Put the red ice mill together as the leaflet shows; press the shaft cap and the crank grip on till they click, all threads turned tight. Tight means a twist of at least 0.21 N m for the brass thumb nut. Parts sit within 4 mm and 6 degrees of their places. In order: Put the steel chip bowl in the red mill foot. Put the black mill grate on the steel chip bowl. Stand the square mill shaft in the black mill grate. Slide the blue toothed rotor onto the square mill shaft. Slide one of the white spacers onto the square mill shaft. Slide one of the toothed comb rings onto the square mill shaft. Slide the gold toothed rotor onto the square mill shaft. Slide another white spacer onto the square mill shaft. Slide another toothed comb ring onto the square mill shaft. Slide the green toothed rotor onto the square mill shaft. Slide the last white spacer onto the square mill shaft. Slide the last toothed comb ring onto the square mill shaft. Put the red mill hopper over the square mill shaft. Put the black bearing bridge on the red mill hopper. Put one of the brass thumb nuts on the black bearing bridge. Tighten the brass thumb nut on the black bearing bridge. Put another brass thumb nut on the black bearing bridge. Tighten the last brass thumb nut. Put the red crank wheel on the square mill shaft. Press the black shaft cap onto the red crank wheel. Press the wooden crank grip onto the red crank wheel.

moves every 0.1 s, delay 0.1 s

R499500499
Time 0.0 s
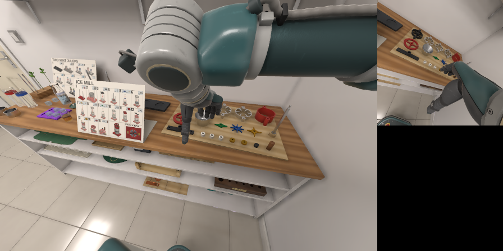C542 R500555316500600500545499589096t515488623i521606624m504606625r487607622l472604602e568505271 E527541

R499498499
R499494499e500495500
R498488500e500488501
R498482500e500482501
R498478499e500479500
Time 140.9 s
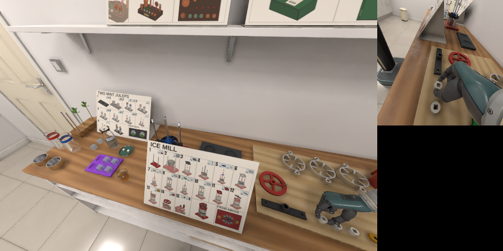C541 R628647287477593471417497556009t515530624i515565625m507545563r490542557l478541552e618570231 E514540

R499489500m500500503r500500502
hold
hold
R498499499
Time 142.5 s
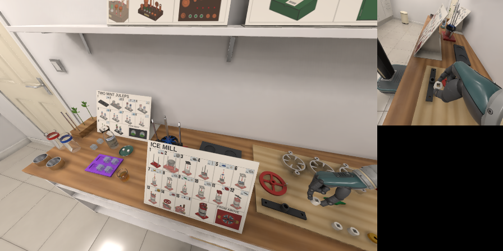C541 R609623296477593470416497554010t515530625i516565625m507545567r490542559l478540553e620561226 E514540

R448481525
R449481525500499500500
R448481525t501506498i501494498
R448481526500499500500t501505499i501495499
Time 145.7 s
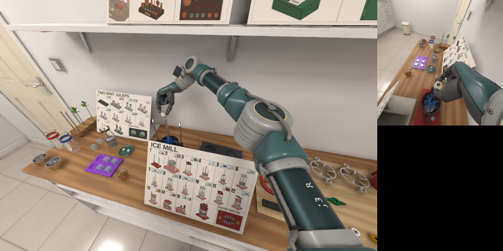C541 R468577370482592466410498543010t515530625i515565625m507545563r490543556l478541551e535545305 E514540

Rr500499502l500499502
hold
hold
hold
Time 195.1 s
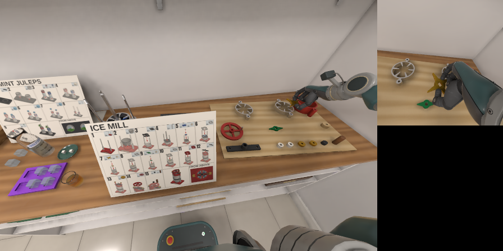C549 R618595370467594512526497597015t517525607i517567608m506544563r490543556l478542551e617553259 E491549

R456481493500480500500
R458481491500481500500
R458481490500481500500
R459481489499481500500
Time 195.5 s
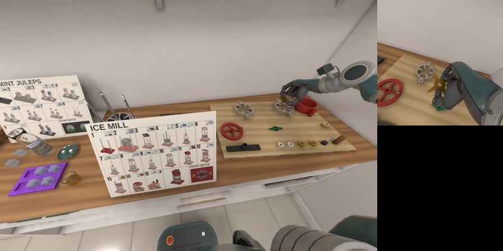C549 R600587367465594503498497600015t517525607i517567608m506544563r490543556l478542551e617552260 E491549

R461482489499481500500
R468485490500485501500
R477489492500489501500
R488494495
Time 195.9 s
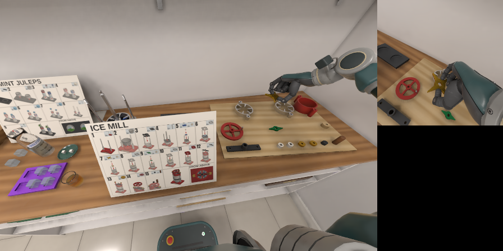C549 R585580363466594494473497596015t517525607i517567608m506544563r490543556l478542551e616551263 E491549

R496497498500498500500
hold
hold
R499499499
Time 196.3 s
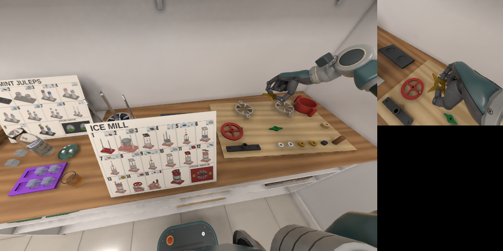C549 R582579362466594492468497595015t517525607i517567608m506544563r490543556l478542551e616551264 E491549

hold
R499500499
R500501499
hold
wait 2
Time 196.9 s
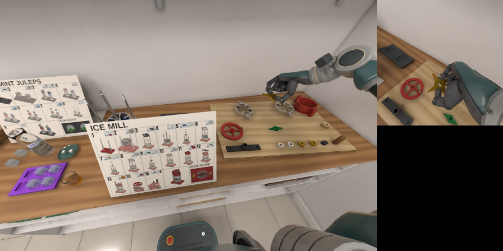C549 R582580362466594492468497595015t517525607i517567608m506544563r490543556l478542551e616551264 E491549

B500500502
B500500509
B500500520
B500501532
B500501544
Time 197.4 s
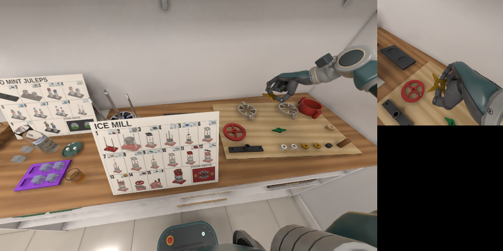C549 R582580362466594492469497595015t517525607i517567608m506544563r490543556l478542551e616551263 E491549

B500501554
B500501563
B500502570
B500502576
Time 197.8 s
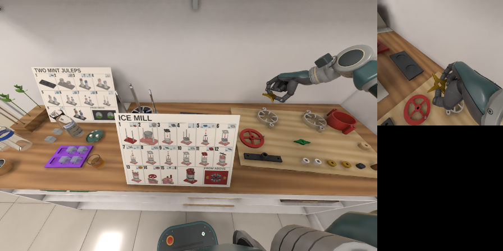C549 R582580362466594492468497595015t517525607i517567608m506544563r490543556l478542551e617551261 E491549

B500502580
B500502583
B500502583
B500502582
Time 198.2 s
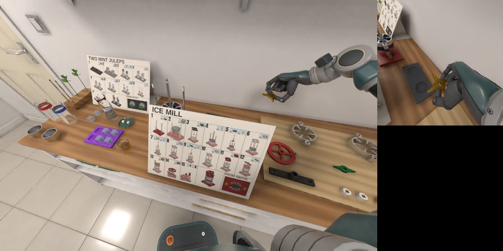C549 R582580362466594492468497595015t517525607i517567608m506544563r490543556l478542551e617551260 E491549

B499502578
Rt501503498i500495499m500501499 B499501573
B500501566
B500501558
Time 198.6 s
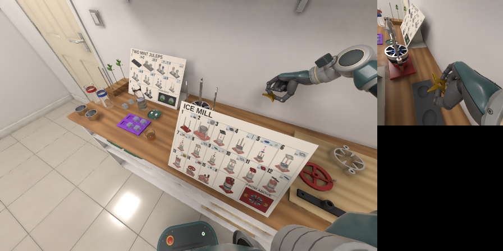C549 R582579362466594492468497595016t518525606i517567608m506545563r490543556l478542551e617551261 E491549

B500501549
R499499499 B500501539
B500501527
B500501514
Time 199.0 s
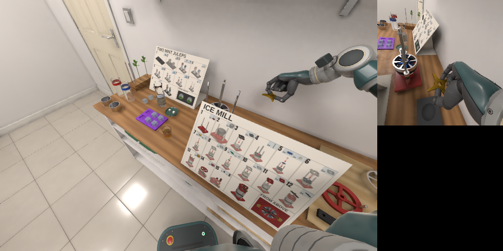C549 R583580362466594492468497595016t518526606i517568609m506545562r490543556l478542551e617551263 E491549

hold
hold
hold
hold
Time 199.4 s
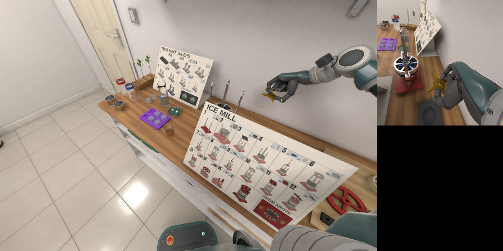C549 R583580362466594492469497595016t518526606i517568609m506545562r490543556l478542551e616551264 E491549

hold
E498500
E483498
E454493
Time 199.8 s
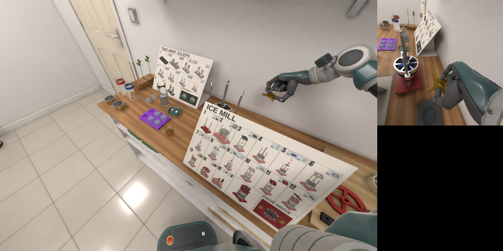C549 R582580362466594491468497595016t518526606i517568609m506545562r490543556l478542551e616551264 E491549

E419487
E387481
E367478
E363477
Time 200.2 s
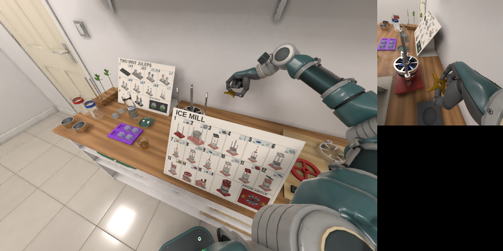C546 R535581383471594481439497579016t518526606i517568609m506545562r490543556l478542551e599552301 E472546

E375479
E402484
E439490
hold
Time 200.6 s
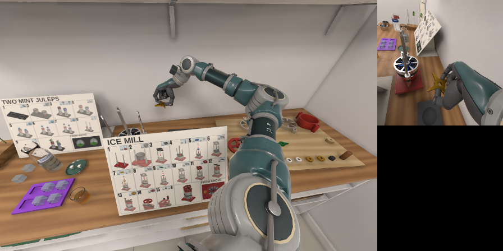C541 R457582382483594469409497540016t518526606i517568609m506545562r490543556l478542551e552553341 E444541

hold
hold
Rt499503498i501494497
hold
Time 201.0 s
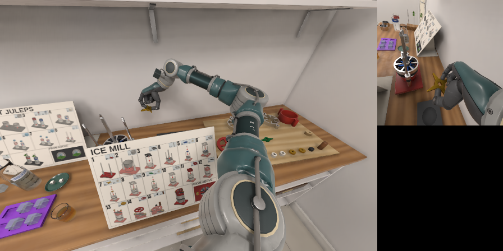C541 R447582379486594468406497534016t518526606i517567609m506545562r490543556l478542551e545554344 E440540

hold
R501488498
R500477498500499500500
R495464493501495500500
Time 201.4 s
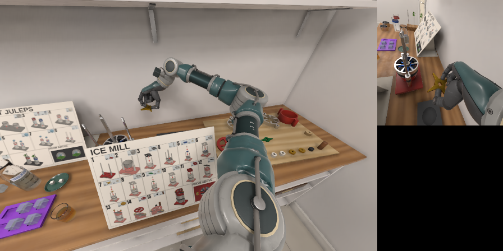C541 R447580379486594468406497534016t517526606i517567608m506545562r490543556l478542551e545553344 E440540

R489458487501491500500
R483459481501487499500
R479465477501483499500
R477472474500481499500
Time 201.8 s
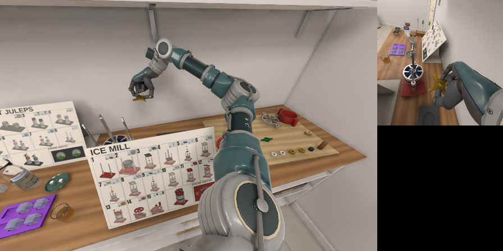C541 R442564374491594468402498521016t517526606i517567608m506545562r490543556l478542551e537550347 E440540

R478477475500481500500
R479482476501481500500e468486504
R481485477501481500500
R482487477501481499500
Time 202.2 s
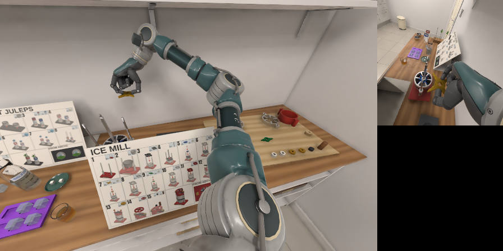C541 R434556364500595467400498493016t517526606i517567608m506545562r490543556l478542551e525544349 E440540

R482489479501481499500
R482491480501481500500
R483493481501481500500
R485495483501481500500
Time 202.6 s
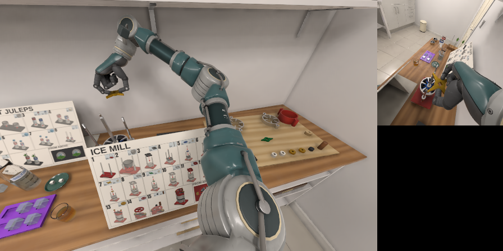C541 R427551357510595470406499467016t517526606i517567608m506545562r490543556l478542551e512540349 E440540

R486497484501481500500
R486500485501481500500
R486502486501481500500e468494493
R486505487501481499500e468495491
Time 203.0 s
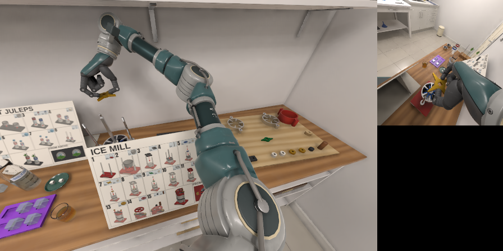C541 R421551351517595475418500443016t517526606i517567608m506545562r490543556l478542551e499538347 E440540

R486508488501481500500e467497491
R487514490501482500500
R489519492501484500500
R493521494501489500500
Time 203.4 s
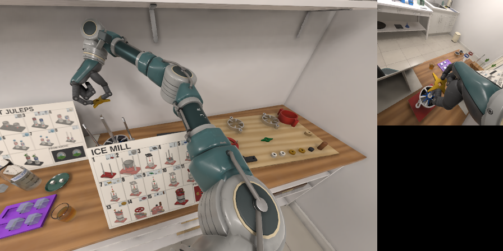C541 R416556348523596482436501423016t517526606i517567608m506545562r490543556l478542551e487537344 E440540

R497519496501494500500
R500511498
hold
hold
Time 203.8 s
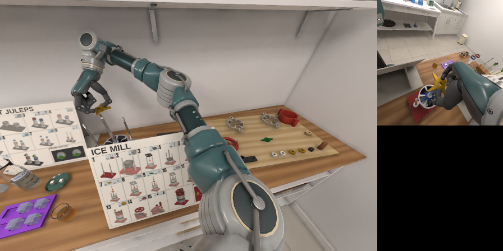C541 R414562347525596485442502418016t517526606i517567608m506545562r490543556l478542551e483540343 E440540

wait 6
R502499498
hold
hold
hold
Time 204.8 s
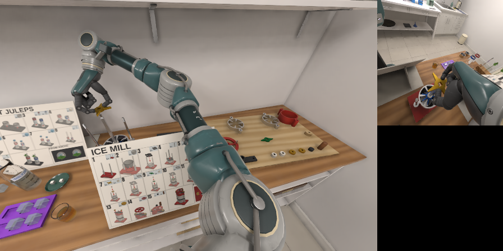C541 R415562347525596485442502418016t517526606i517567608m506545562r490543556l478542551e483541343 E440540

R500502497500498501500
R499504496500497501500
R498506495499496501500
R498505495499496501500
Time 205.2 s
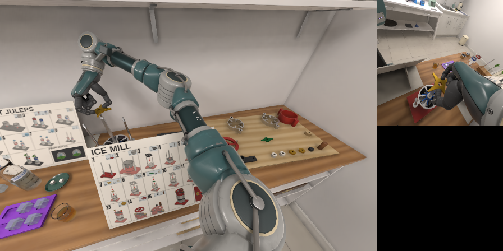C541 R414564346524596485444501417016t517526606i517567608m506545562r490543556l478542551e483541343 E440540

hold
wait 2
R501499498
hold
hold
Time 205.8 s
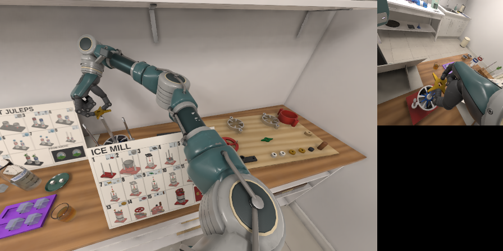C541 R414565346524596485447500415016t517526606i517567608m506545562r490543556l478542551e482542343 E440540

R500501498
R500503498
R500504498501499500500
R501505498
R501506498
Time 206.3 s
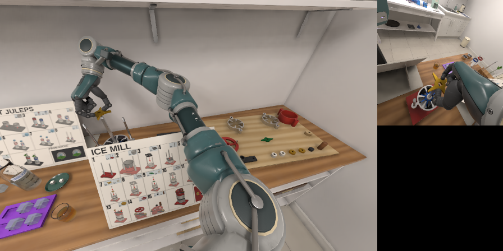C541 R413566346524596485447500415016t517526606i517567608m506545562r490543556l478542551e482543343 E440540

R501507499
R500506499
R500506498
R501507498
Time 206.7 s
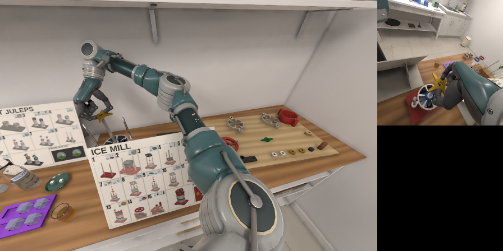C541 R413569346524596486448501415016t517526606i517567608m506545562r490543556l478542551e483544343 E440540

R501507498
hold
hold
hold
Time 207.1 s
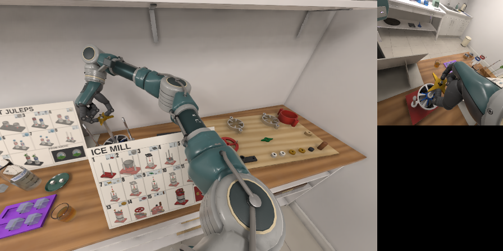C541 R413572346524596486448501415016t517526606i517567608m506545562r490543556l478542551e483546344 E440540

hold
hold
R501510498499500500500
R501521498499501500500e505508502
R501533498499503500500
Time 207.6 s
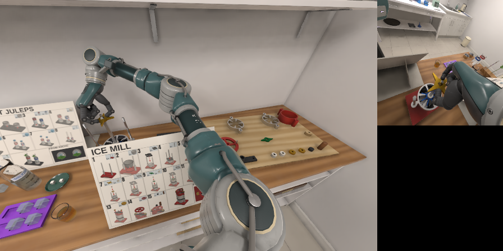C541 R413574346524596485448500415016t517526606i517567608m506545562r490543556l478542551e483546344 E440540

R501537498500504500500
R501540498500504500500
R501539498500504500500
R501538498500503500500
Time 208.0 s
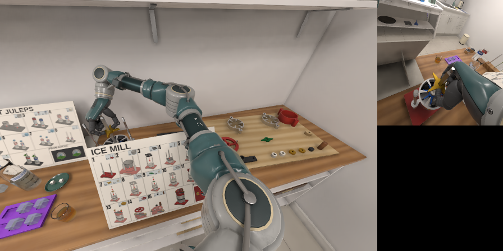C541 R413590345524596483443500418016t517526606i517567608m506545562r490543556l478542551e487552346 E440540

R501535499e504513500
R500526499
R500515498
R500506498
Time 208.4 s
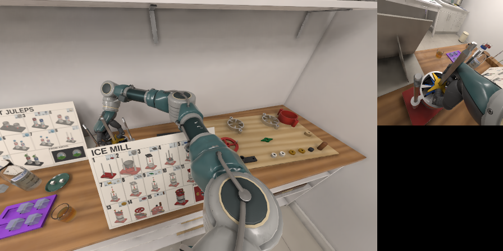C541 R414603346523596483442500419016t517526606i517567608m506545562r490543556l478542551e489559347 E440540

hold
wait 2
R501500498t499501499i500497499
Rt500501500i500499500
Rt500499500i500501500
